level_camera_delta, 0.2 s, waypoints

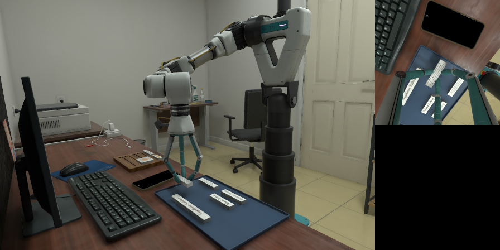R -26 305 721, 0 100 0, 82 0 57, 23, tips 0 -19 199, 14 10 199, -15 10 199. Base. Camera 355, -1 18 98, 100 5 0

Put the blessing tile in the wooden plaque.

R471479554501499498485t500505498i496496499m503497499 B500500500
